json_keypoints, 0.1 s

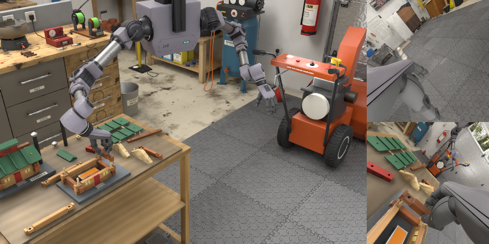R 387 -541 870, 16 6 -99, -29 96 1, 12, tips 14 34 124, 22 61 125, 5 61 125, -12 43 55, -28 40 51. L 303 443 778, 0 0 -100, -100 0 0, 96, tips 15 12 123, 26 -105 124, 5 -106 125, -16 -106 122, -40 -102 103. Base. Camera 1691 -905 1755, -75 44 -49, 51 86 -1
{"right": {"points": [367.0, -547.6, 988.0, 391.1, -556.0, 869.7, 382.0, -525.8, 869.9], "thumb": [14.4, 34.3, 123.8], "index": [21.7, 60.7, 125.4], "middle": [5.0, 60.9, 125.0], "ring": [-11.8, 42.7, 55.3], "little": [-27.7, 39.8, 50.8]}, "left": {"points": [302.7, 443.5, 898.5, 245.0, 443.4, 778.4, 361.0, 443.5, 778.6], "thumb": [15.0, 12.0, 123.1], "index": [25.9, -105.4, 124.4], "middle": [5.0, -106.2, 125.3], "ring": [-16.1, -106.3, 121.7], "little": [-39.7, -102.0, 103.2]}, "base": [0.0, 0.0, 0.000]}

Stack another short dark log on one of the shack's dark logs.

{"right": {"points": [367.5, -548.1, 986.0, 389.9, -551.9, 867.7, 384.1, -532.3, 867.8], "thumb": [19.9, 70.9, 104.9], "index": [19.7, 39.9, 116.5], "middle": [5.0, 42.0, 115.6], "ring": [-11.5, 41.9, 55.9], "little": [-27.5, 39.9, 50.7]}, "left": {"points": [302.6, 443.5, 898.4, 244.8, 443.4, 778.3, 360.8, 443.5, 778.5]}, "base": [-0.2, -0.2, 0.000]}
